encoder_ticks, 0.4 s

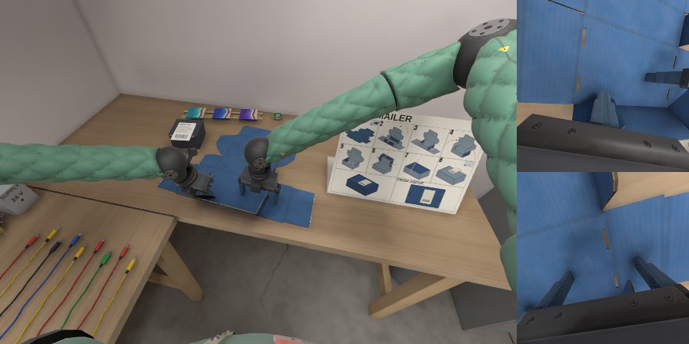R joints 97 21 -124 115 -98 58 -70, 596 17 15, 0 0 -100, -28 -96 0, 109. L joints 77 61 -105 128 61 -53 57, 591 191 32, 21 -31 -93, -33 -91 23, 0. Torso joints 760. Base. Head 2 48. Camera 137 5 657, 67 2 -75, 3 -100 0
3151,2289,633,3357,931,2711,1256,109,2929,2736,858,3510,2738,1442,2701,0,760,0,0,2048,2070,2594

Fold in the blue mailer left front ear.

3139,2285,626,3347,921,2704,1256,110,2929,2737,858,3507,2740,1442,2698,0,759,0,0,2048,2072,2593
